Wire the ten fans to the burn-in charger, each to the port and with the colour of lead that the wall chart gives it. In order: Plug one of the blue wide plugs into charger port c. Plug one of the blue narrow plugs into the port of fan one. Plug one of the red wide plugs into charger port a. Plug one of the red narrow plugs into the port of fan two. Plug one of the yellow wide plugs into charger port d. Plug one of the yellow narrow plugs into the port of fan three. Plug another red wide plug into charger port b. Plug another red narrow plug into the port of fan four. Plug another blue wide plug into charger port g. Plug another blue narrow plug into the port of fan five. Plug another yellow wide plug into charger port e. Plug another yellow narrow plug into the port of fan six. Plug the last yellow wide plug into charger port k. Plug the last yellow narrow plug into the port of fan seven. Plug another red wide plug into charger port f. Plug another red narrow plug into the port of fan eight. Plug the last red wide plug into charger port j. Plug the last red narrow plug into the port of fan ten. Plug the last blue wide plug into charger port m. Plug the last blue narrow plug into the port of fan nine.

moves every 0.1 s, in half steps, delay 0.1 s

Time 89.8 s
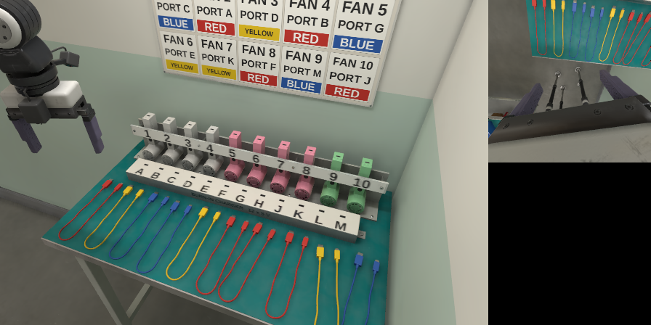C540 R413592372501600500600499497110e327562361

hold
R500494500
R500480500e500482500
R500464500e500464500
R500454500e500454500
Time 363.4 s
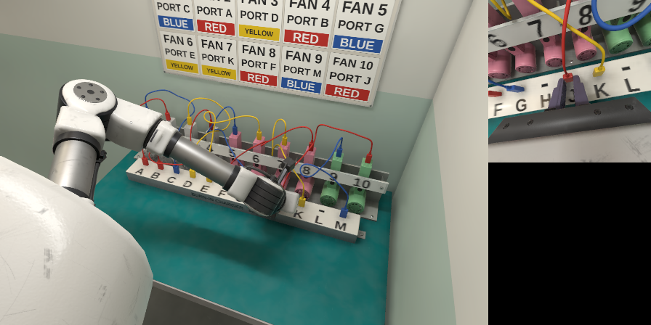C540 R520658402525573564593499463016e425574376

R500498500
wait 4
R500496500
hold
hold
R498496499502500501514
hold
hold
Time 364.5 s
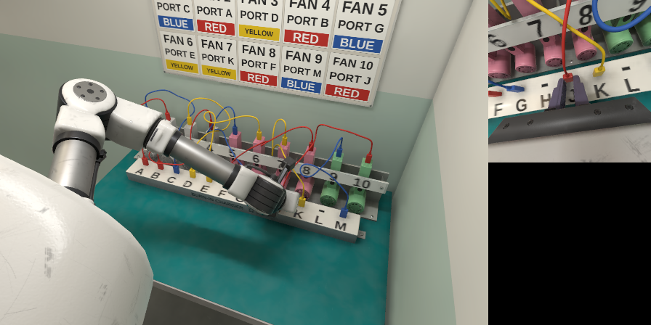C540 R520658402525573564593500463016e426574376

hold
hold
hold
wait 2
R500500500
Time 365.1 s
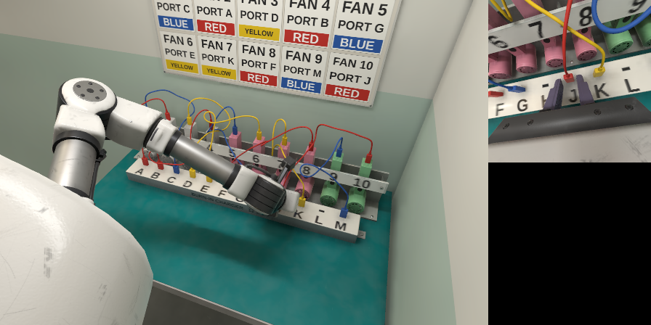C540 R519658402525573564593500464030e425573376

hold
R498496496
R496488488
R489472479498500499504
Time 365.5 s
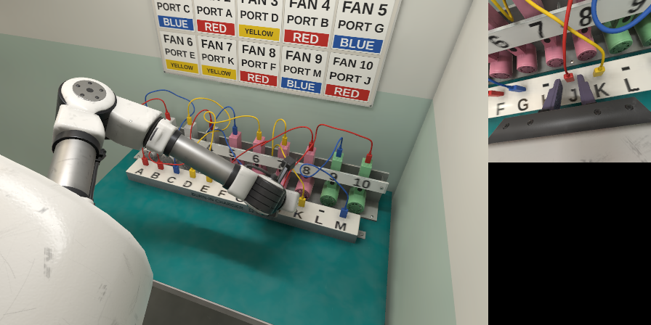C540 R519657401525573564593500464030e425573376

R479452469
R465432469497500501520
R452420475497500501500e433456468
R441412485496500502527e411472462
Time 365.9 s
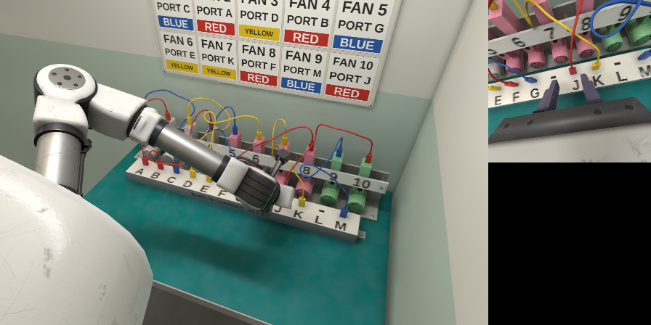C540 R513644395525574563593499464050e417564372

R433408492495500501500e396492455
R429404497495500501521e397486446
R425408496493500503500e397498442
R420412496495500504504e406494435
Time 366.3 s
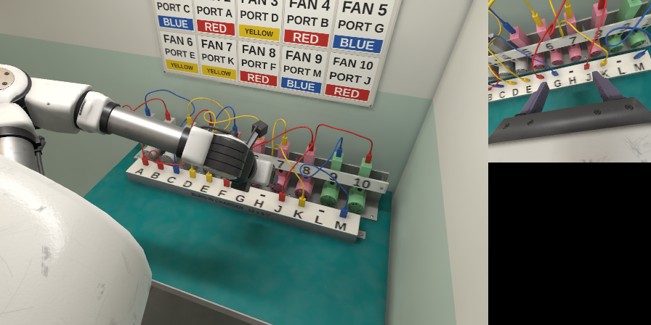C540 R499625393524576560593499464085e396561361

R415418497493500503500e410486424
R412424498493500503500e416478416
R413430496493500503500e424484414
R427442497
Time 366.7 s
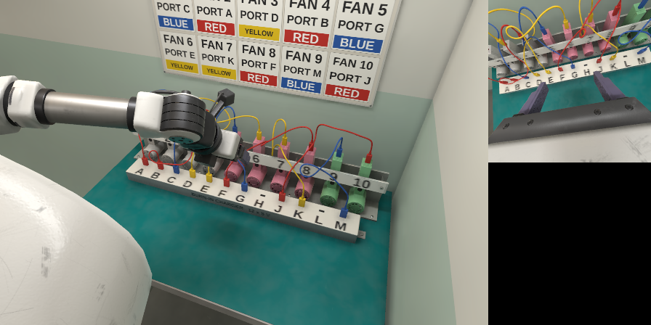C540 R481610392523579557593500464088e379558345

R447458498496500502500
R471476501
hold
R497500501
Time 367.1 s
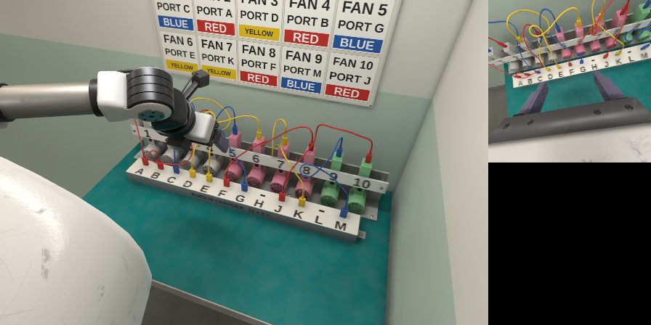C540 R474604392522580556593500463088e373558338

hold
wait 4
R500502500
hold
hold
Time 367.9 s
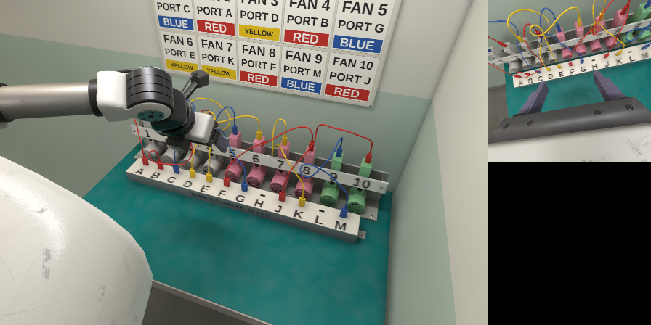C540 R474604392522580555593500464088e373558338

hold
R488502512500500500495
R470506526500500500480
R442512549
R421516569501500498473
